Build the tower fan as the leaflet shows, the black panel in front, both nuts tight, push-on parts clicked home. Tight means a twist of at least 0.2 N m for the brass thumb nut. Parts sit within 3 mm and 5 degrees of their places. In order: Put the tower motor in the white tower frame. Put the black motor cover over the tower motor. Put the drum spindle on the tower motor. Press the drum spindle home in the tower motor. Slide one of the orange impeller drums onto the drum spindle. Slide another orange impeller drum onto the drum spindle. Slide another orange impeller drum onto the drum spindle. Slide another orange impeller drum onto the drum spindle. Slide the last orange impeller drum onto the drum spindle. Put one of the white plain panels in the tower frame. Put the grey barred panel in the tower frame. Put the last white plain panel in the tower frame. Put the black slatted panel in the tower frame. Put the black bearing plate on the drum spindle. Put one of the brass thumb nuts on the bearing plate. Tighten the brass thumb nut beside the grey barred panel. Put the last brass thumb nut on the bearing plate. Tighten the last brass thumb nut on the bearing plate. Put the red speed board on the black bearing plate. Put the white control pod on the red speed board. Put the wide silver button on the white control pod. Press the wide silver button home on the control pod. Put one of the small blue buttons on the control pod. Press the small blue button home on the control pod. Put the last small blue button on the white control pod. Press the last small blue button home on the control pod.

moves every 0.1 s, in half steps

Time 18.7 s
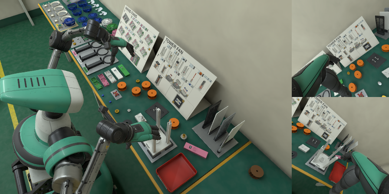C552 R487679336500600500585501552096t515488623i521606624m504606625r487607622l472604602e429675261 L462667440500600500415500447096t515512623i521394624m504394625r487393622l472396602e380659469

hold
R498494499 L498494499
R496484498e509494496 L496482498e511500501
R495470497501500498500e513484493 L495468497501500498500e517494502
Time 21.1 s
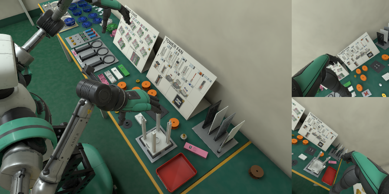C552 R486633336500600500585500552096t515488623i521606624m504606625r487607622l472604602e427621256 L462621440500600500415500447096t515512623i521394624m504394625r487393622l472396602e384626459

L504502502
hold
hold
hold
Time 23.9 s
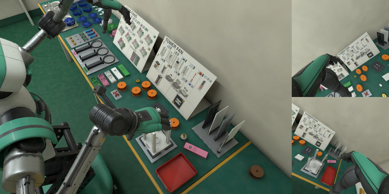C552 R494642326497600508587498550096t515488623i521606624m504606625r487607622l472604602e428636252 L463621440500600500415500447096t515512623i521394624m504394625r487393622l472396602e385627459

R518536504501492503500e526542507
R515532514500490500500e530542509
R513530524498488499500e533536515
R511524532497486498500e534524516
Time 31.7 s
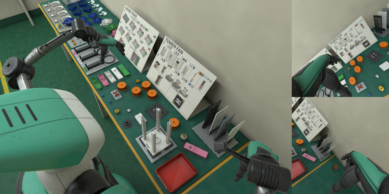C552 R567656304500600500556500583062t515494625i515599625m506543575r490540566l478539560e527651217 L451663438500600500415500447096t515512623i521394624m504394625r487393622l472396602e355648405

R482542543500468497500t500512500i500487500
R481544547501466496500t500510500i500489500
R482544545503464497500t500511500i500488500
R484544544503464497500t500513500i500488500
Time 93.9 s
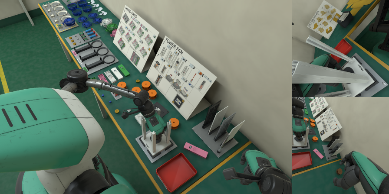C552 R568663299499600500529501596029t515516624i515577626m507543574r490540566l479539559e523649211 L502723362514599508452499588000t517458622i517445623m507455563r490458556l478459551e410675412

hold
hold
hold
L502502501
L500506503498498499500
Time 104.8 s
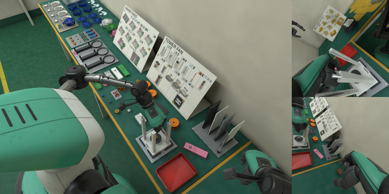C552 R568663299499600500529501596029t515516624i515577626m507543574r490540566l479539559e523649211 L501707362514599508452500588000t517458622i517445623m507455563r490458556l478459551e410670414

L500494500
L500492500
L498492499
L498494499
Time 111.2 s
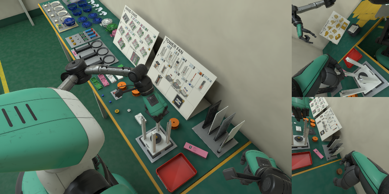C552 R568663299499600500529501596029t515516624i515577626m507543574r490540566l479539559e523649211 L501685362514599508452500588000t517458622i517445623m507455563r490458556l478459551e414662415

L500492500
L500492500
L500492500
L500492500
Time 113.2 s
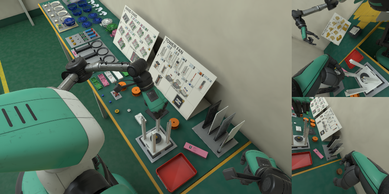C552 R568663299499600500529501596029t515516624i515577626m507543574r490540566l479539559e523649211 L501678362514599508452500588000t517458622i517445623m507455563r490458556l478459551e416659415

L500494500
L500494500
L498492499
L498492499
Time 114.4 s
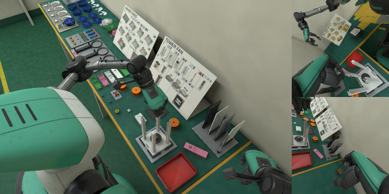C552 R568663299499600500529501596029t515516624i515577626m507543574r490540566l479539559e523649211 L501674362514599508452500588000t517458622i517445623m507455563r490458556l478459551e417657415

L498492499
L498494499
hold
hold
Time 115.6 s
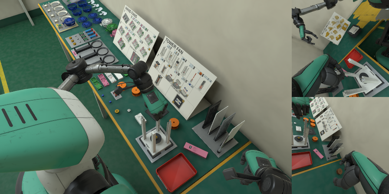C552 R568663299499600500529501596029t515516624i515577626m507543574r490540566l479539559e523649211 L501681362514599508452500588000t517458622i517445623m507455563r490458556l478459551e415661415

L499526502
L499528502
L500528500
L500526500
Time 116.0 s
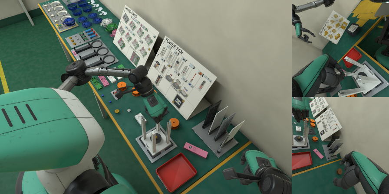C552 R568663299499600500529501596029t515516624i515577626m507543574r490540566l479539559e523649211 L501688362514599508452500588000t517458622i517445623m507455563r490458556l478459551e414664415

L500526500
L500526500
L500526500
L500528500
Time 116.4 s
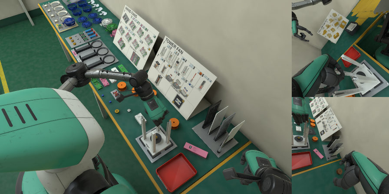C552 R568663299499600500529501596029t515516624i515577626m507543574r490540566l479539559e523649211 L501693362514599508452500588000t517458622i517445623m507455563r490458556l478459551e413666414

L499528502
L499528502
L498526499500502500500e494504500
L498526499
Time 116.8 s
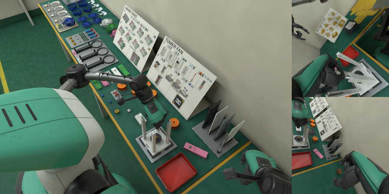C552 R568663299499600500529501596029t515516624i515577626m507543574r490540566l479539559e523649211 L501699363514599508452500588000t517458622i517445623m507455563r490458556l478459551e411668414

L500526500
L500526500
L500526500
L500528500
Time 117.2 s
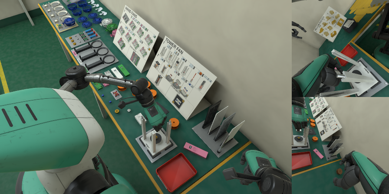C552 R568663299499600500529501596029t515516624i515577626m507543574r490540566l479539559e523649211 L501705363514599508453500588000t517458622i517445623m507455563r490458556l478459551e410670414

L500528500
L499526502
L499526502
L500526500
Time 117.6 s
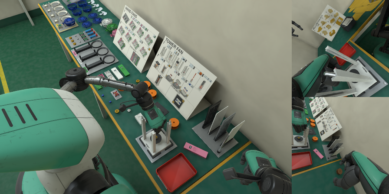C552 R568663299499600500529501596029t515516624i515577626m507543574r490540566l479539559e523649211 L501711363514599508452500588000t517458622i517445623m507455563r490458556l478459551e409673413

L500528500
L500528500
L500526500
L500526500
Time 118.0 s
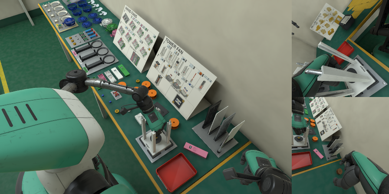C552 R568663299499600500529501596029t515516624i515577626m507543574r490540566l479539559e523649211 L501717363514599507452500588000t517458622i517445623m507455563r490458556l478459551e409675412

L500526500500500500500
L500526500
L500526500
L498516499
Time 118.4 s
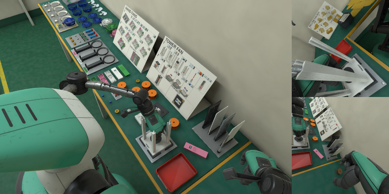C552 R568663299499600500529501596029t515516624i515577626m507543574r490540566l479539559e523649211 L501723363513599507452500588000t517458622i517445623m507455563r490458556l478459551e408678412

hold
hold
hold
L500502500
L498506499
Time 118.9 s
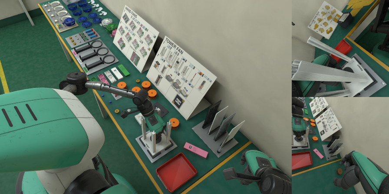C552 R568663299499600500529501596029t515516624i515577626m507543574r490540566l479539559e523649211 L501723363514599507452500588000t517458622i517445623m507455563r490458556l478459551e408678412

L498510496
L500510497502500501500
L501510498
L500510500
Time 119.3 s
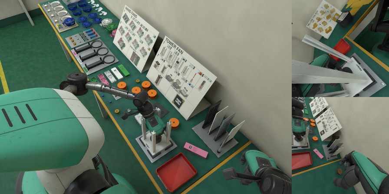C552 R568663299499600500529501596029t515516624i515577626m507543574r490540566l479539559e523649211 L501726362513599508452499588000t517458622i517445623m507455563r490458556l478459551e409679411

L498512499
L500512500
L500500500t500498499
L500498500
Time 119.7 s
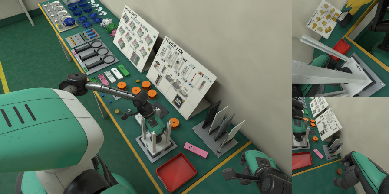C552 R568663299499600500529501596029t515516624i515577626m507543574r490540566l479539559e523649211 L501726362513599508452499588000t517458622i517445623m507455563r490458556l478459551e408679411

Lt500499500
hold
hold
hold
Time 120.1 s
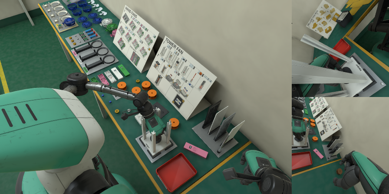C552 R568663299499600500529501596029t515516624i515577626m507543574r490540566l479539559e523649211 L501726362513599508452499588000t517458622i517445623m507455563r490458556l478459551e408679411

L500500500
L502502501
L503502503
L500502503
L497502503
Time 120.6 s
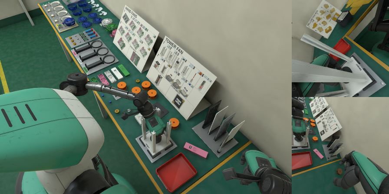C552 R568663299499600500529501596029t515516624i515577626m507543574r490540566l479539559e523649211 L501726362513599508452499588000t517458622i517445623m507455563r490458556l478459551e409679411

hold
L497500500
L496500499
L495500496
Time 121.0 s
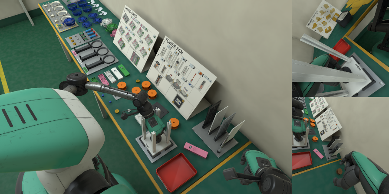C552 R568663299499600500529501596029t515516624i515577626m507543574r490540566l479539559e523649211 L500726362513599508452499588000t517458622i517445623m507455563r490458556l478459551e408679411

L498502496
L501500496
L503500497
L504500495
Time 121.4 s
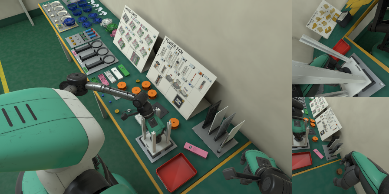C552 R568663299499600500529501596029t515516624i515577626m507543574r490540566l479539559e523649211 L500726362513599508452499588000t517459623i517446623m507455563r490458556l478459551e408679411

L504502498
L506502500
L504500501t499497499
L503502503t498497499
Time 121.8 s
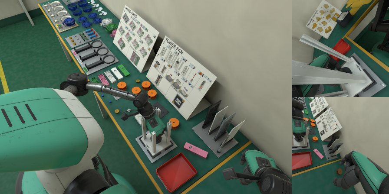C552 R568663299499600500529501596029t515516624i515577626m507543574r490540566l479539559e523649211 L501726362513599508452499588000t517460623i517446622m507455563r490458556l478459551e409679411

L502502504t497497499
L500500503
L499500502
L497500500t500498499
Lt501499499
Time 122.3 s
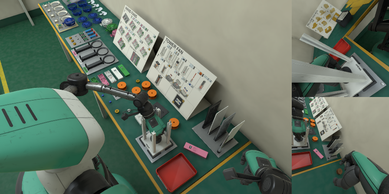C552 R568663299499600500529501596029t515516624i515577626m507543574r490540566l479539559e523649211 L501727362513599508452499588000t516458622i517445623m507455563r490458556l478459551e409679411

Lt502499499
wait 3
L498502499
L498504499
hold
L499504502
hold
L500502500
L500500500
hold
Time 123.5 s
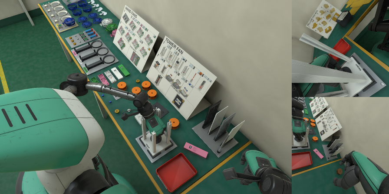C552 R568663299499600500529501596029t515516624i515577626m507543574r490540566l479539559e523649211 L501727362513599508452499588000t517459622i517445623m507455563r490458556l478459551e408679411

L498498499
L497498497
L498500499
L500502500
L500504500
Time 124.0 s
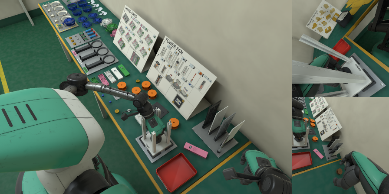C552 R568663299499600500529501596029t515516624i515577626m507543574r490540566l479539559e523649211 L501727362513599508452499588000t517459622i517446622m507455563r490458556l478459551e408679411

Lt500498499
L502504501
L502502501
L500500503t499497499
L499500504
L500498506
L505498504t500499500
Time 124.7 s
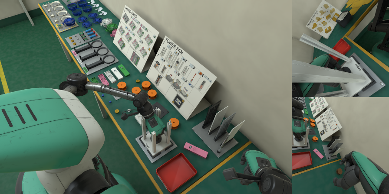C552 R568663299499600500529501596029t515516624i515577626m507543574r490540566l479539559e523649211 L501727362513599508453499588000t516458621i517445623m507455563r490458556l478459551e408679411

Lt501499500
L500502503
hold
L499504502
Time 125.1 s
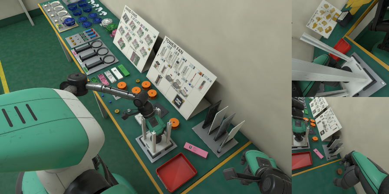C552 R568663299499600500529501596029t515516624i515577626m507543574r490540566l479539559e523649211 L501727363513599508453499588000t517458622i517445623m507455563r490458556l478459551e408679411

hold
hold
Li500501500
L499504502
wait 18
Li500501500
hold
hold
hold
hold
Li500501500
Li500501500
Li500500499
Li500500499
L500502500i500501500
L500502500
L498500499i500501500
L500500497
L503500497
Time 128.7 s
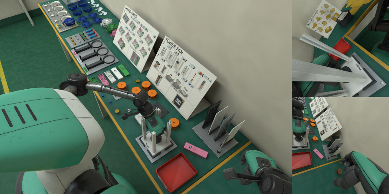C552 R568663299499600500529501596029t515516624i515577626m507543574r490540566l479539559e523649211 L501727362513599508452499588000t517458622i517445623m507455563r490458556l478459551e408680411

L503498497
L500494497
L500494494
L501498496t500498499
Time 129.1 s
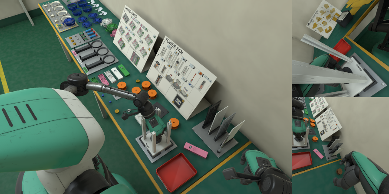C552 R568663299499600500529501596029t515516624i515577626m507543574r490540566l479539559e523649211 L501726362513599508452499588000t517458622i517445623m507455563r490458556l478459551e409679411

L501502498
L500504500
L499504502
L499506502
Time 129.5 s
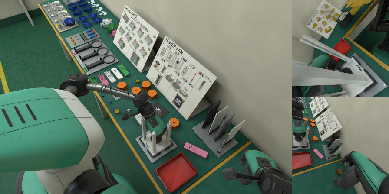C552 R568663299499600500529501596029t515516624i515577626m507543574r490540566l479539559e523649211 L501726362513599508452499588000t517458621i517445623m507455563r490458556l478459551e409680411

L500504500
hold
hold
Lt501500500
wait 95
L497492500
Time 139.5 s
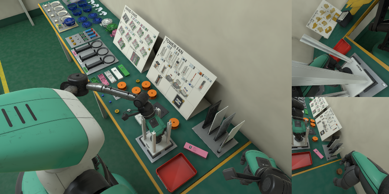C552 R568663299499600500529501596029t515516624i515577626m507543574r490540566l479539559e523649211 L501726362513599508452499588000t517458621i517444623m507455563r490458556l478459551e409680411

L496486502
L496484502498500499500t500499500
L496486502
L497490500
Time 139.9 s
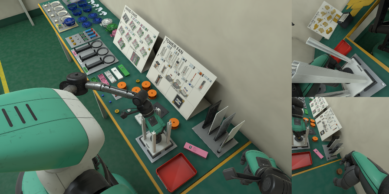C552 R568663299499600500529501596029t515516624i515577626m507543574r490540566l479539559e523649211 L501723362514599508452500588000t517458621i517444623m507455563r490458556l478459551e408679411

hold
hold
hold
L502502501
L504506501
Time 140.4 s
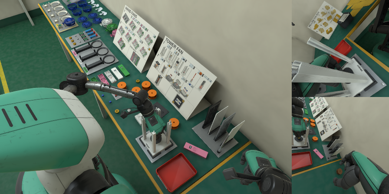C552 R568663299499600500529501596029t515516624i515577626m507543574r490540566l479539559e523649211 L501723362513599508452500588000t517458621i517444623m507455563r490458556l478459551e408679411

L506508502500498500500
L505508504
L502510501
L500512500
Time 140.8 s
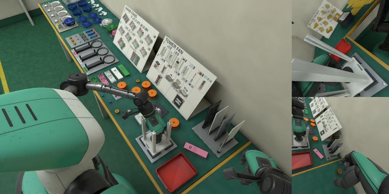C552 R568663299499600500529501596029t515516624i515577626m507543574r490540566l479539559e523649211 L502725362513599508452500588000t517458621i517444623m507455563r490458556l478459551e409679411

L498512499
L500510500
L500500500
hold
